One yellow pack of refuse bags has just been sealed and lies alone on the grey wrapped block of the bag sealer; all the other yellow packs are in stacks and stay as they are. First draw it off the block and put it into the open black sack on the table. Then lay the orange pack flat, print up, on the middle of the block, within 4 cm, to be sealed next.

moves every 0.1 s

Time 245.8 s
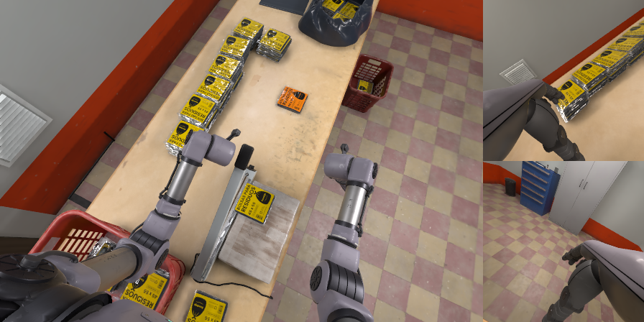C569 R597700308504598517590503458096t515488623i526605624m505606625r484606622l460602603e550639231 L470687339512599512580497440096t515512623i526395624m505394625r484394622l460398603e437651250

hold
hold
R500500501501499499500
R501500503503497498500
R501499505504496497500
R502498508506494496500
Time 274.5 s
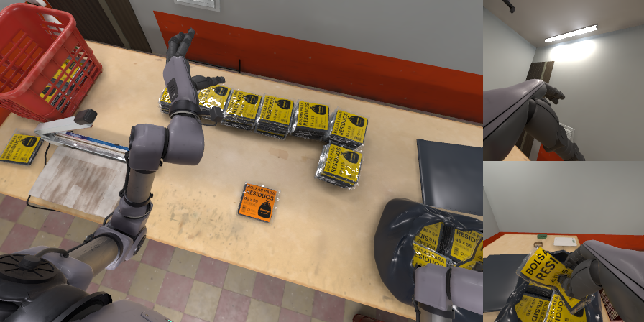C569 R650654240537583543583492445000t513550619i522561626m505560626r489553622l471553609e579635161 L477596354542534584559560446096t515512623i526395624m505394625r484394622l460398603e422648258

hold
R507504501
R515509501
R524514502
R529519502
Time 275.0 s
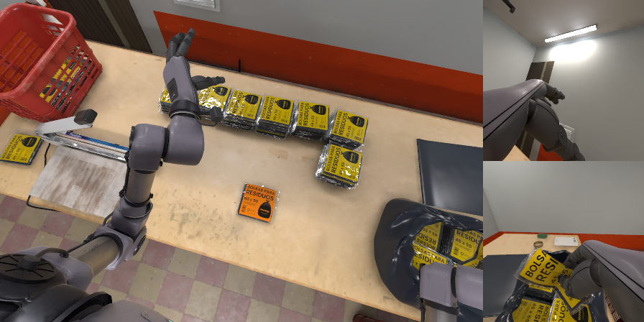C569 R658658241537583543583492445000t513550619i522561626m505561626r489553622l471553609e581634162 L477596354542534584559560446096t515512623i526395624m505394625r484394622l460398603e422648258

R528527502
R523532502499501500500
R515535502497501501500
R508535502496502502500
R504536501496502502500
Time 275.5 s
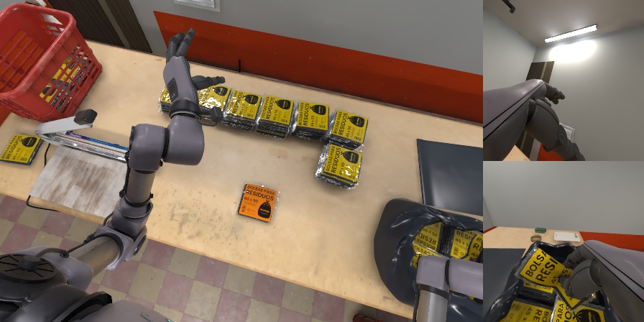C569 R667676242535585538582491444000t513550619i522561626m505561626r489553622l471553609e579638172 L477596354542534584559560446096t515512623i526395624m505394625r484394622l460398603e422648258

R501536501497502502500
R500535500497502502500
R500533500497502502500
R500526501497501502500
R500518500
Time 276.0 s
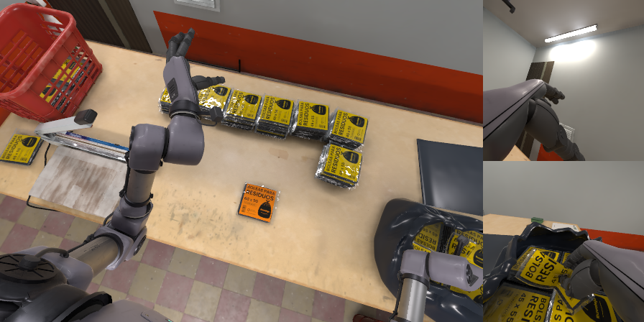C569 R667692242533589533581491442000t513550619i522561626m505561626r489553622l471553609e575642181 L477596354542534584559560446096t515512623i526395624m505394625r484394622l460398603e422648258

R500509500
hold
hold
R500500500
hold
hold
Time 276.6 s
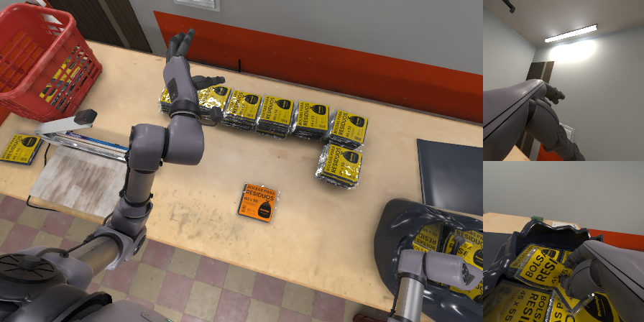C569 R667694242533589533581491442000t513551618i522561626m505561626r489553622l471553609e574642182 L477596354542534584559560446096t515512623i526395624m505394625r484394622l460398603e422648258

hold
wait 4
Rt505516492
Rt504509497i499483494m500491496r500501500l500502500
Rt503494503i499493498m500496498r500505500l499505500
Rt502484506i500499499m500499499r499507500l498507500
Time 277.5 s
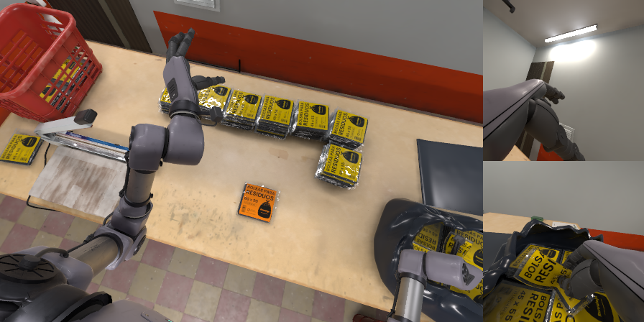C569 R667694242533589533581491442000t514548620i522560626m505561626r489555622l470555609e574642182 L477596354542534584559560446096t515512623i526395624m505394625r484394622l460398603e422648258

Rt502483505i500500499m500500499
Rt501486503i500502500l499504500
Rt500492501
Rt500497500
Rt500501499i500501500m500501500r500501500l500501500
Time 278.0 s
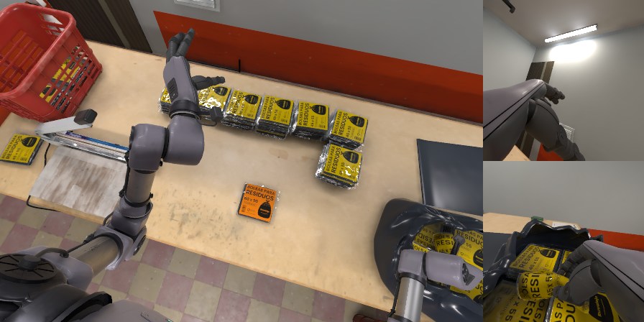C569 R667694242533589533581491442017t515529625i522561625m505561625r488561622l469562609e574642182 L477596354542534584559560446096t515512623i526395624m505394625r484394622l460398603e422648258

R500499500t500499499i500504500m500505500r500505500l499504500
R500498500t500502500i500502500m500502500r500502500l500502500
R500497500t500498500i500504500m500504500r500504500l499504500
R500497500t500499500i500502500m500502500l500502500
R500495500t500495500i500505500m500505500r500505500l499505500
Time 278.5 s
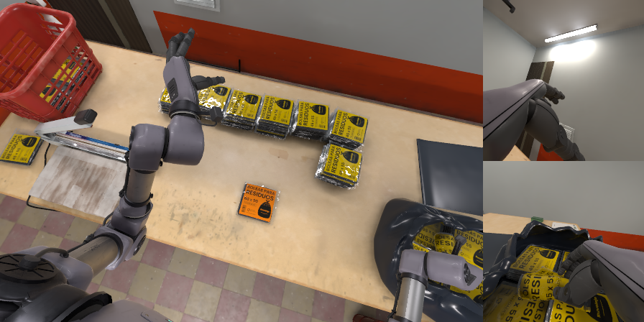C569 R667692242533589533581491442023t515528625i522565625m505566625r488566622l468567609e575642182 L477596354542534584559560446096t515512623i526395624m505394625r484394622l460398603e422648258

R500492500t500493500i501507500m500507500r499507500l499507500
R500486500t500490500i501510500m500509500r499509500l498509500
R500478500t500489500i501511500m500510500r499510500l498510500
R500466500t500489500i501511500m500511500r499511499l498510500
R500456500t500489500i501510500m500511500r499511499l498508500
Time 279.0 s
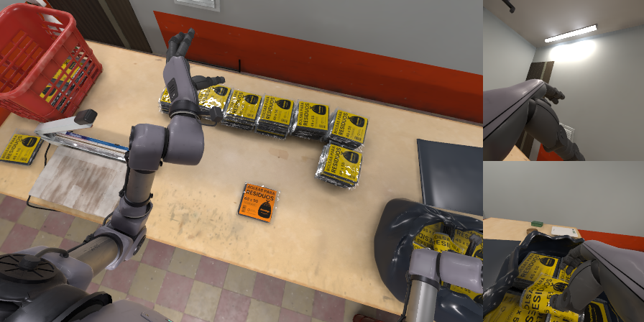C569 R667680242533588533581491442053t515513625i524581626m505581625r486581622l465581610e577640178 L477596354543534584559560446096t515512623i526395624m505394625r484394622l460398603e422648258

R496453503498497501500l499504500
R491455507497493502500l499503500
R485470511494485502500l499503500
R480485514491478503500
R477497516490475504500
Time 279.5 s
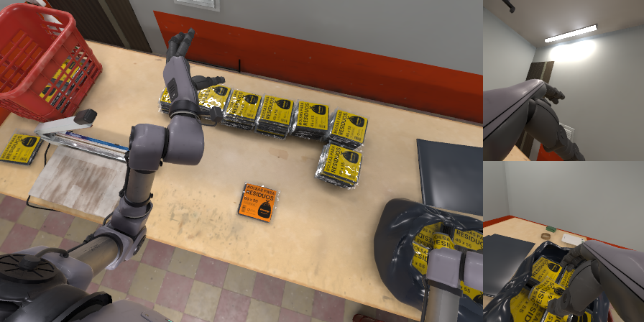C569 R660665247522593530593489465064t515507625i524586626m505586625r486586621l464587609e582637173 L477596354542534584559560446096t515512623i526395624m505394625r484394622l460398603e422648258

R476500518491474504500
R474502520492473502500
R471503521492472501500
R470504520493473501500
R471503520494473500500
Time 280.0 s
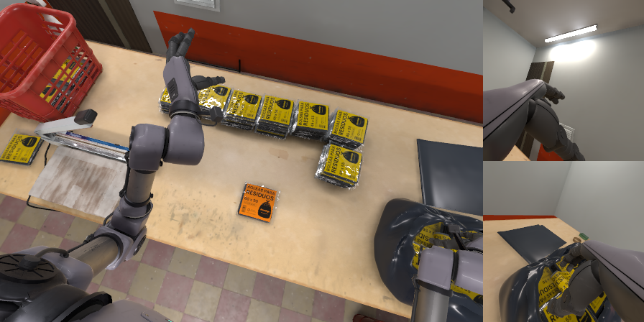C569 R644666257506597522599490514064t515507625i524586626m505586625r486586621l464587609e578639172 L477596354542534584559560446096t515512623i526395624m505394625r484394622l460398603e422648258

R471503520495473499500
R470503521495473498500
R468503522496472497500
R469503521498472497500
R468503521499472496500
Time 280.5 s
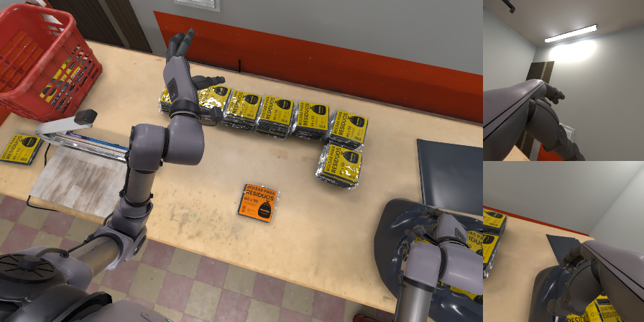C569 R628668268502599517579488561064t515507625i524586626m505586625r486586621l464587609e571643174 L477596354542534584559560446096t515512623i526395624m505394625r484394622l460398603e422648258

R467503521500473494500
R465504523501473493500
R464504523502473492500
R464504523503473492500
R463504523504474491500
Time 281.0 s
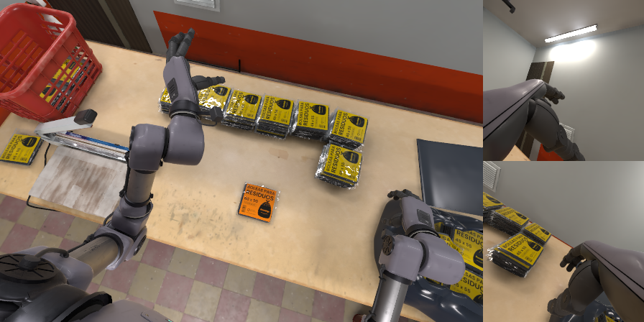C569 R612670279506598520543479588064t515507625i524586626m505586625r486586621l464587610e560648179 L477596354542534584559560446096t515512623i526395624m505394625r484394622l460398603e422648258

R461505524506474489500
R460505524508476489500
R461505523509478489500
R465504521508482490500
R473504516507486492500
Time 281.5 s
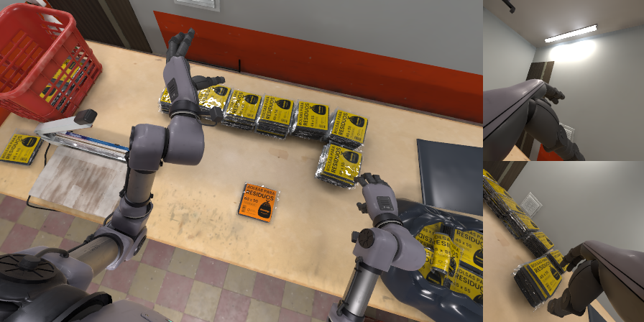C569 R591672293515591538496462592064t515507625i524586626m505586625r486586621l464587610e545651185 L477596354542534584559560446096t515512623i526395624m505394625r484394622l460398603e422648258

R481503511505491494500
R491502505503495497500
hold
R500500500
R500500500
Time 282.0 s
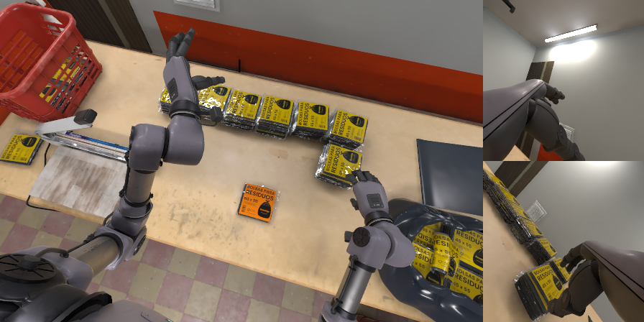C569 R587672295516589542489459591064t515507625i524586626m505586625r486586621l464587610e541652186 L477596354542534584559560446096t515512623i526395624m505394625r484394622l460398603e422648258

B500501500
B497505499
B491512497
B485521494
B479529491
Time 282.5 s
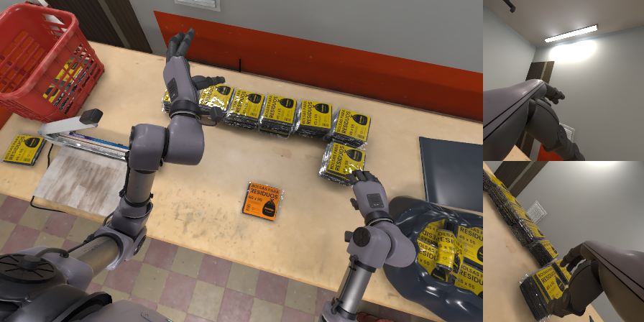C569 R587672295516589542489459591064t515507625i524586626m505586625r486586621l464587610e543652187 L477597354542534584559560446096t515512623i526395624m505394625r484394622l460398603e424648258

B473537489
B469543488
B466549486
B463553485
B460557484
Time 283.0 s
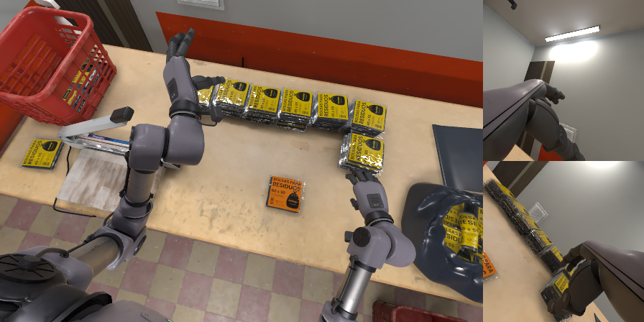C569 R587672295516589542489459590064t515507625i524586626m505586625r486586621l464587610e541652186 L477596354542534584559560446096t515512623i526395624m505394625r484394622l460398603e422648258

B459557484
B459557484
B461555484
B463553485
B467547486
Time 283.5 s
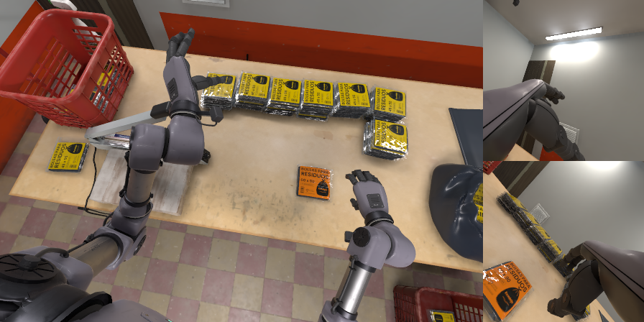C569 R587672295516589542489459591064t515507625i524586626m505586625r486586621l464587610e544652187 L477596354542534584559560446096t515512623i526395624m505394625r484394622l460398603e425648259

B471541488
B475534490
B481527493
B486519495
B493510497
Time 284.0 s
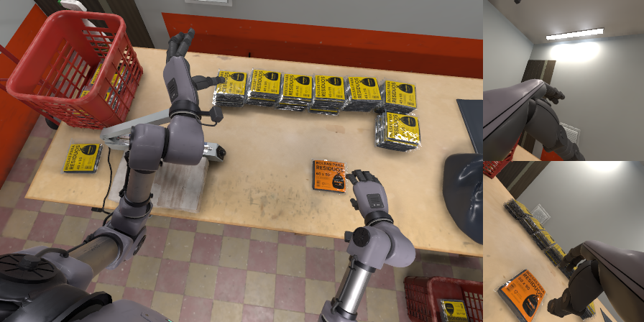C569 R587672295516589542489459591064t515507625i524586626m505586625r486586621l464587610e542652187 L477596354542534584559560446096t515512623i526395624m505394625r484394622l460398603e423648258

hold
hold
hold
hold
hold
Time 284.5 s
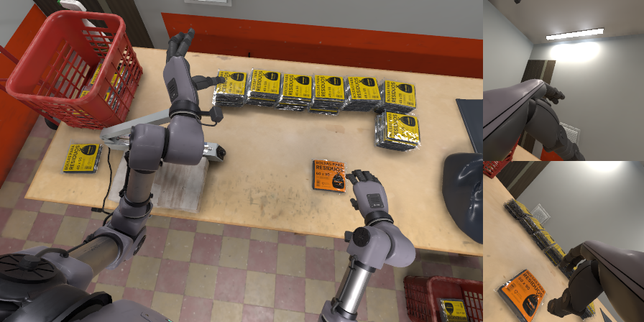C569 R587672295516589542489459591064t515507625i524586626m505586625r486586621l464587610e541652186 L477596354542534584559560446096t515512623i526395624m505394625r484394622l460398603e422648258

hold
R500508504497500499500
R501517508493500499500
R501528514490500499500
R503535518487500498500
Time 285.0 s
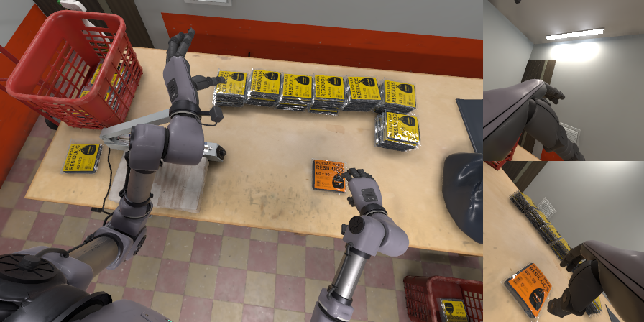C569 R588681299517593533488469594064t515507625i524586626m505586625r486586621l464587610e540652193 L477596354542534584559560446096t515512623i526395624m505394625r484394622l460398603e422648258

R502541520484500497500
R502543521483500496500
R501540518484500496500
R501535514486500497500
R501532509
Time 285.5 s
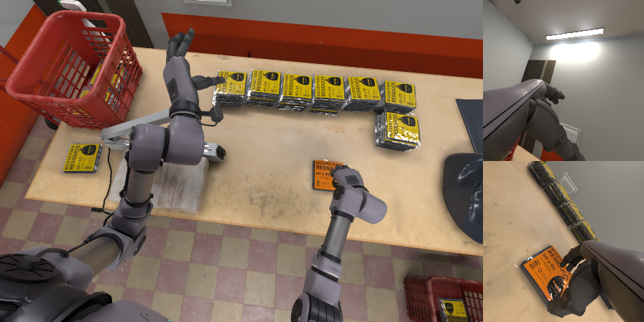C569 R589702307521597506487497599064t515507625i524586626m505586625r486586621l464587610e539648213 L477596354542534584559560446096t515512623i526395624m505394625r484394622l460398603e422648258

R501530505497500499500
R500526501
R500520501
R500516500
R500513499
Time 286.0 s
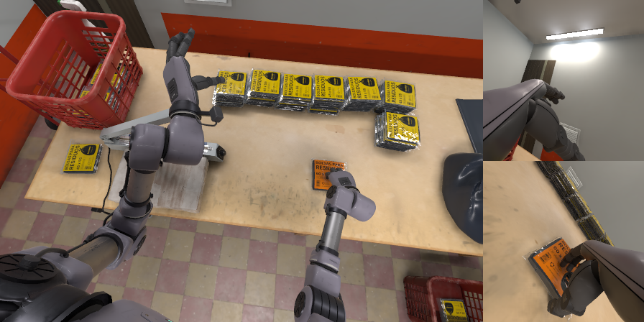C569 R589713308522597505487497599064t515507625i524586626m505586625r486586621l464587610e541646217 L477596354542534584559560446096t515512623i526395624m505394625r484394622l460398603e422648258

R500508499
Ri500501500
hold
hold
R499502492
R498502484
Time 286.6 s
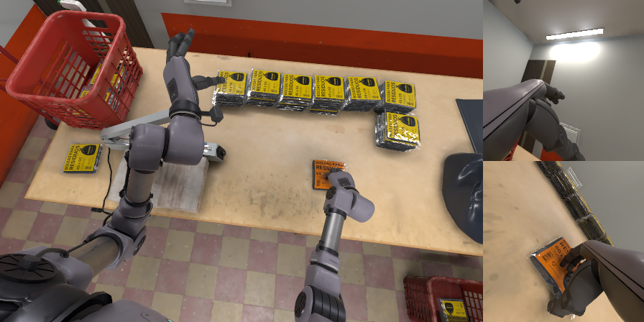C569 R589714307522597506487497599064t515507625i524586625m505586625r486586621l464587610e541647216 L477596354542534584559560446096t515512623i526395624m505394625r484394622l460398603e422648258

R496503472
R495502464
R494502459
R494502458i500498500
R495502459
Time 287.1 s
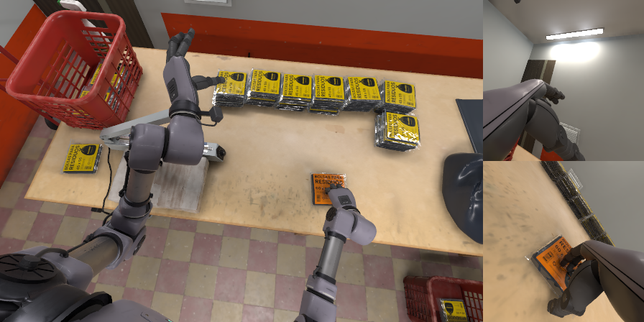C569 R587714290522597506487497599065t515507625i524588625m505587625r486586621l464587610e537651199 L477596354543534584559560446096t515512623i526395624m505394625r484394622l460398603e422648258

R495502459i500498500
R495502458i500498500
R495502458
R494502459i500498500
R494502459500500501500
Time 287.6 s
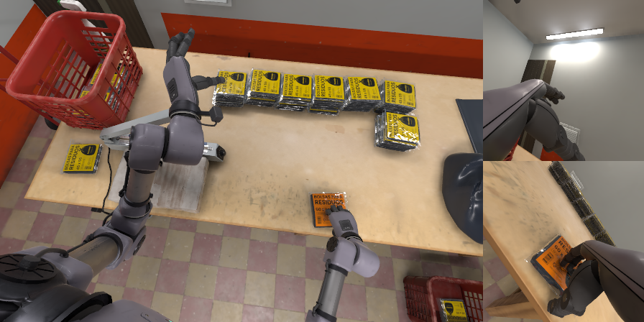C569 R584714270522597506487497599065t515507625i524587625m505587625r486586621l464587610e533652179 L477596354543534584559560446096t515512623i526395624m505394625r484394622l460398603e422648258

R496505464506500503500
R498507470512500505500m500499500
R498508475516499507500
R498508478516498507500i500498501
R499508482516499507500
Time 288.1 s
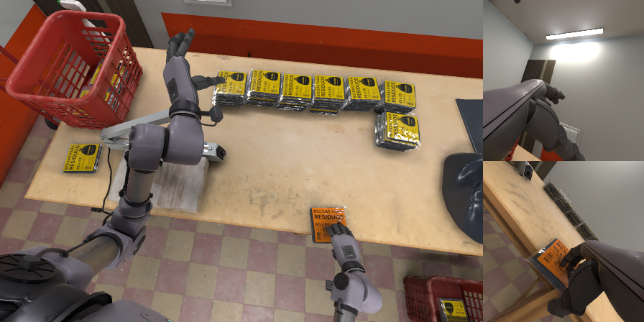C569 R582717256514595527487475596065t515507625i524587625m505587625r486586621l464587610e540646157 L477596354543534584559560446096t515512623i526395624m505394625r484394622l460398603e422648258

R499508485515499507500
R499508487514498506500i500497500
R499508490512498506500
R499508492511498506500
R499508494512498506500
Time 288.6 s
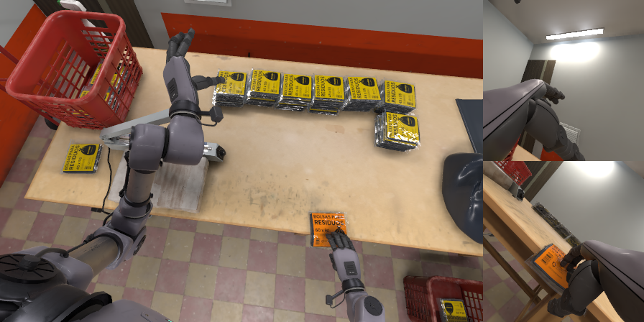C569 R581720252504587550489451586065t515507625i524587626m505587625r486587621l464587610e555641150 L477596354542534584559560446096t515512623i526395624m505394625r484394622l460398603e422648258

R500507495514497505500i500498500r500499501
R501507497516497505500t500503500i500496500m500496500r500497501l501497500
R501506500517497506500t500504500i500498500m500498500r500495500l501495500
R501505502517497506500t500499500i500499500m500499500r500499500l500498500
R501505504517497506500t500501500i500497500m500497500r500498500l500499500
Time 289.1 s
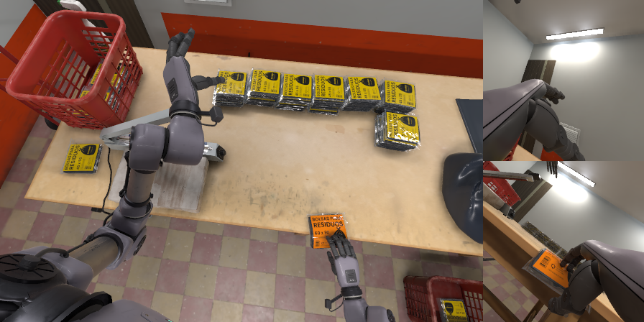C569 R582722251494569572491428568062t515510625i524586625m505587625r486585622l464583610e562643160 L477596354542534584559560446096t515512623i526395624m505394625r484394622l460398603e422648258

R500502504512498504500t500504500i500495500m500495500r500495500l501497500
R499499504506499502500i500495500m500494500
R498498502501499501500t500504500i500495500m500495500r500495500l501496500
R499498502t500504500i500495500m500495500r500495500l501497500
R499498502t500504500i500495500m500495500r500495500l501496500
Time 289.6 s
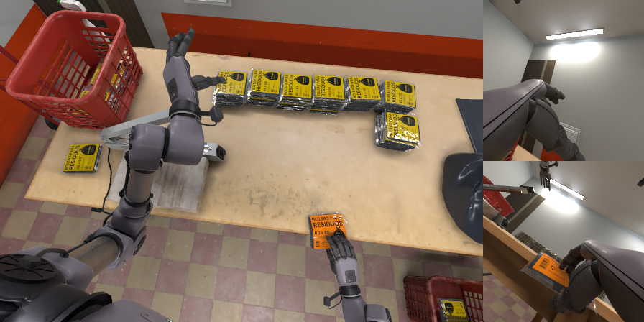C569 R581721253490560579492420560052t515514625i523580625m505581625r486581622l465579610e564645168 L477596354542534584559560446096t515512623i526395624m505394625r484394622l460398603e422648258

R499498502t500504500i500495500m500494500r500495500l501497500
R499498502t500504500i500495500m500495500r500495500l501496500
R500498502t500505500i499495500m500494500r500495500
R499497502i499495500m500495500r500495500l501496500
R499497502t500505500i499494500m500494500r501494500l501496500
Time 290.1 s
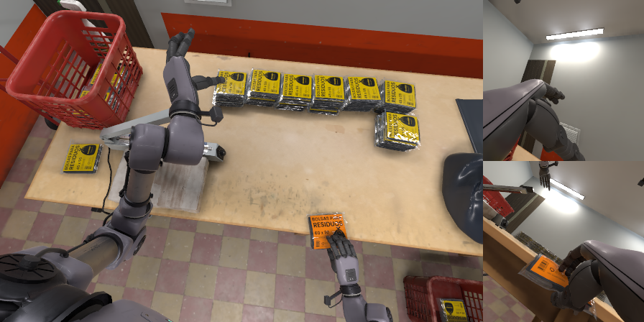C569 R581720254490560579492420560040t515519625i523573626m505574626r487574622l466573610e563645167 L477596354542534584559560446096t515512623i526395624m505394625r484394622l460398603e422648258

R499498502t500505500i499494500m500494500r501494500l501496500
R500498502t500506500i499494500m500494500r501494500l501496500
R499497502t500505500i499493500m500494500r501494499l501495500
R499496502t500506499i499493499m500494499r501494499l501495500
R499495502t500506499i499493499m500493499r501494500l501494500
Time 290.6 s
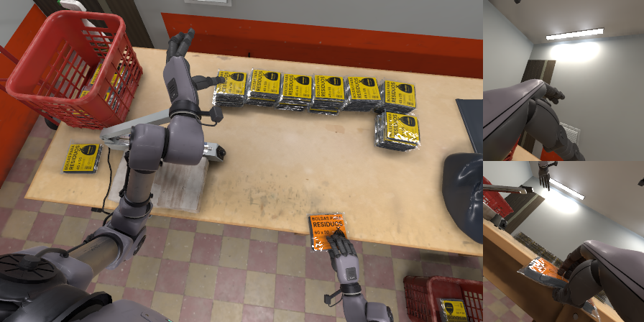C569 R581718255490560579492420560025t515526625i522564626m505567626r488566622l468566610e563644165 L477596354542534584559560446096t515512623i526395624m505394625r484394622l460398603e422648258

R500495502t500505500m500494500r500495500l501494500
R500495502t500504500i500495500m500494500r500495500l501494500
R500495501t500504500i500496500m500494499r501494500l501495500
R500496500t500505500i500495500m500493499r501494500l501494500
R500497500t500506500i499495500m500494500r501494500l501493500
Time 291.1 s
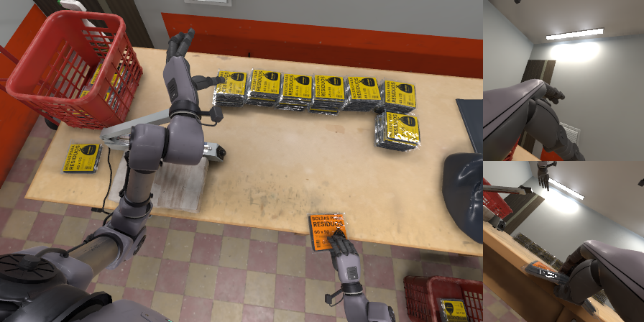C569 R581716256490560579492420560010t515532625i521556626m505558626r488557622l470556610e563644163 L477596354542534584559560446096t515512623i526395624m505394625r484394622l460398603e422648258

R500497501t500506500i499494500m500494500r501494499l501493499
Rt500507499i499494499m500494499r501493499l501494499
R500499500t500508499i499493498m500493499r501494499
Rt500504499m500493499r500495500
Rt501513496i499493498m500496498
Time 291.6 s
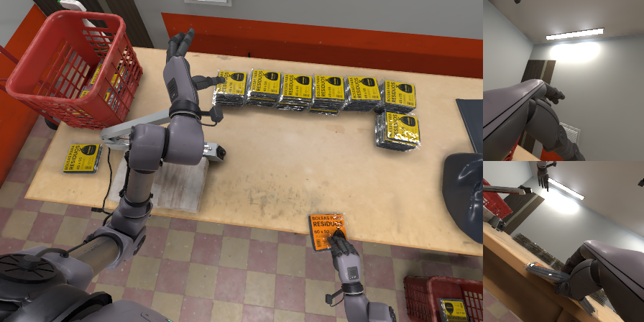C569 R581715256490560579492420560003t514534626i521551626m505552627r489549622l472548609e563643162 L477596354542534584559560446096t515512623i526395624m505394625r484394622l460398603e422648258

Rt503526490i499487495m500493495
Rt505536484i498481492m500490494
Rt505535484
hold
hold
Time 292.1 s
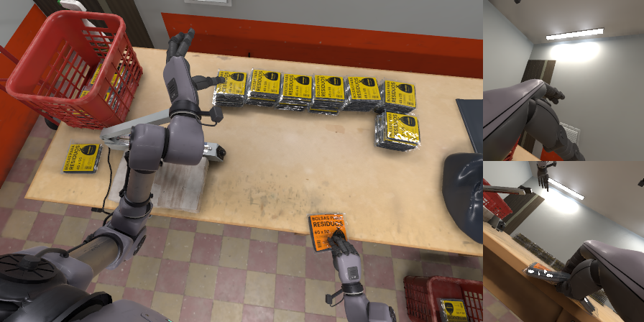C569 R581715256490560579492420560000t513538625i521550626m505552626r489548622l472548609e563643162 L477596354542534584559560446096t515512623i526395624m505394625r484394622l460398603e422648258

hold
hold
hold
hold
hold
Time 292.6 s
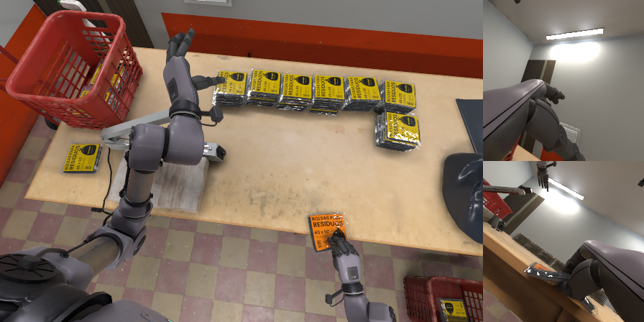C569 R581715256490560579492420560000t512538625i521550626m505552626r489548622l472548609e563643162 L477596354542534584559560446096t515512623i526395624m505394625r484394622l460398603e422648258

hold
hold
hold
hold
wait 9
R500493506
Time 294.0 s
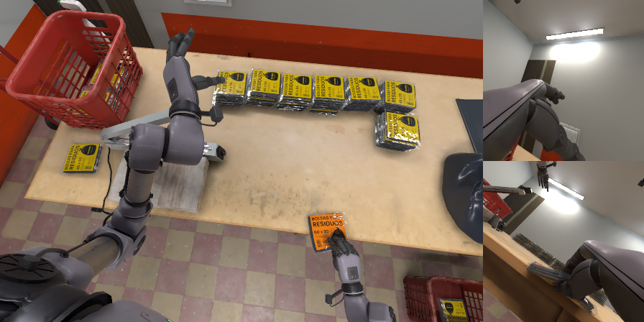C569 R581715256490560579492420560000t513538625i521550626m505551626r489548622l472548609e563643162 L477596354542534584559560446096t515512623i526395624m505394625r484394622l460398603e422648258

R501485513
R503477520
R505471524499500500500
R507465528495500499500
R508462529491500499500
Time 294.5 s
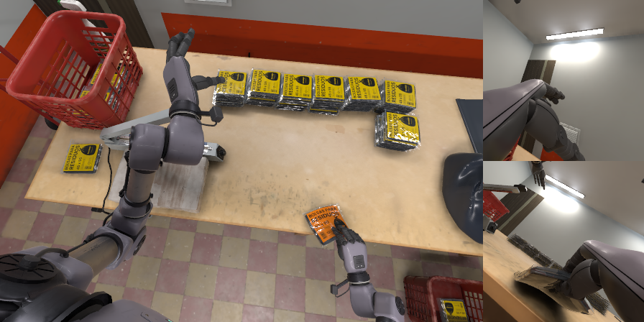C569 R582703266490563577492422562000t512538625i521550625m505552626r489548622l472548609e564641158 L477596354542534584559560446096t515512623i526395624m505394625r484394622l460398603e422648258

R509461528490500499500
R508464525491500499500
R508465525491500498500
R508465525491501498500
R509464526491501498500
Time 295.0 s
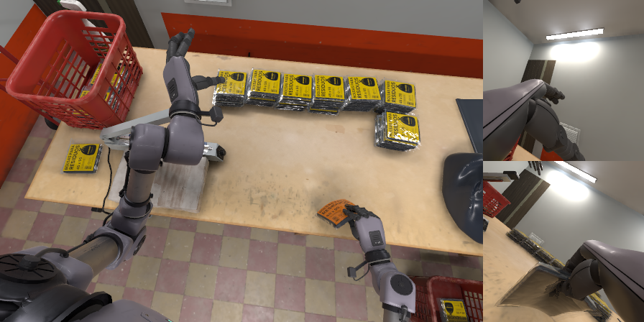C569 R587684279491576565490434575000t512538624i521549625m505552626r489548622l472548609e564642159 L477596354542534584559560446096t515512623i526395624m505394625r484394622l460398603e422648258

R509464527490501499500
R509465526490501499500
R509470522491501498500
R507478516493501499500
R503487509496501499500
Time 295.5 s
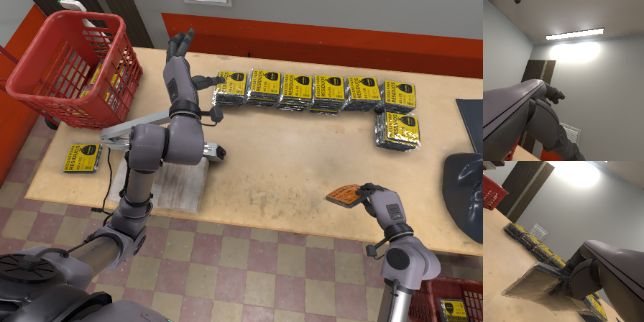C569 R591668291493585552489447584000t512538624i521549625m505552626r489548622l472548609e563646174 L477596354542534584559560446096t515512623i526395624m505394625r484394622l460398603e422648258

R501495504
hold
hold
hold
hold
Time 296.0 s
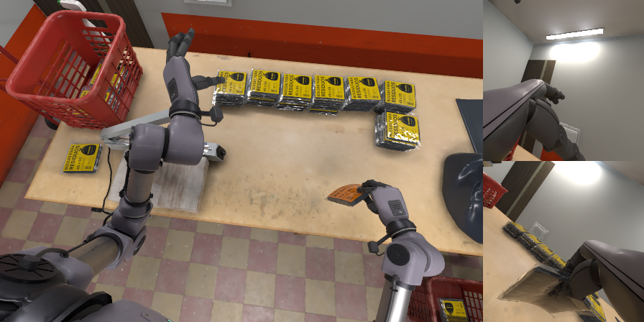C569 R592667292494586551489448585000t511538624i521549625m505553627r489548622l472548609e562647175 L477596354542534584559560446096t515512623i526395624m505394625r484394622l460398603e422648258

Rm500488494
Ri499483492
R500499500
hold
hold
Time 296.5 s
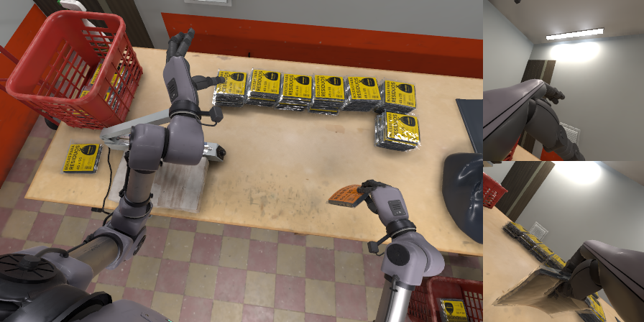C569 R592667292494586551489448585000t509539624i520547625m505554627r489549623l472548609e562647175 L477596354542534584559560446096t515512623i526395624m505394625r484394622l460398603e422648258

hold
hold
hold
B500502500
B498507499
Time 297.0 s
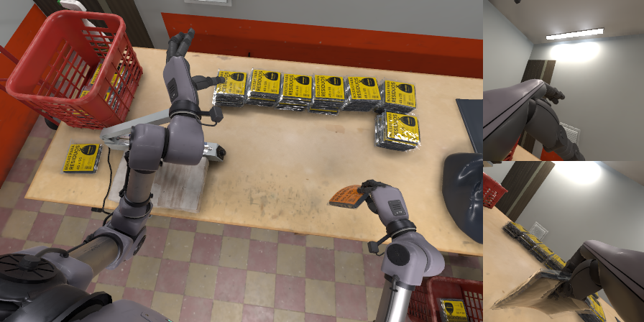C569 R592667292494586551489448585000t508539624i520547624m505554627r489550623l472548609e562647175 L477596354542534584559560446096t515512623i526395624m505394625r484394622l460398603e422648258

Rt510532485 B496514498
B494521496
B493527495
B491533495
B489539494
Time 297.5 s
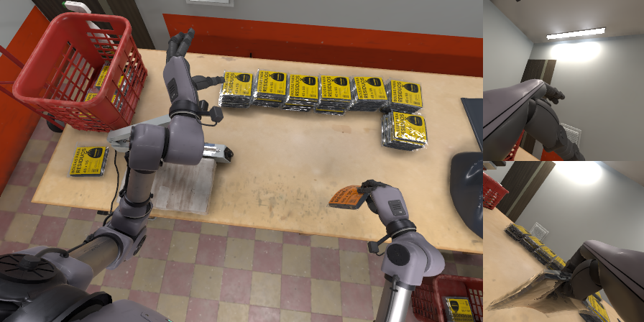C569 R592667292494586551489448585000t508539624i520546624m505554628r489550623l472548609e562647175 L477597354542534584559560446096t515512623i526395624m505394625r484394622l460398603e422648258

B488543493
B487549492
B486554491
Rr501492496 B484557491
B483560490
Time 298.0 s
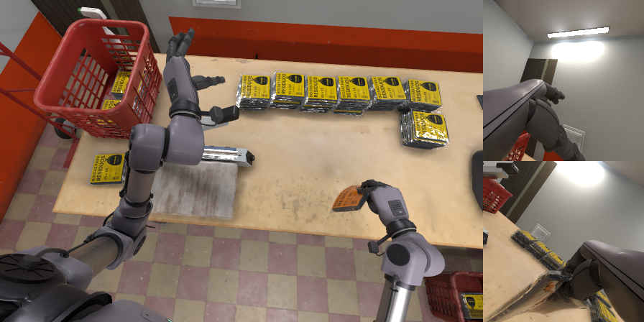C569 R592667292494586551489448585000t506540623i520545624m505555628r489551623l472548609e559647176 L477596354542534584559560446096t515512623i526395624m505394625r484394622l460398603e419648259

B482565489
B482568489
Rr500495498 B482569489
B481571489
B481572488
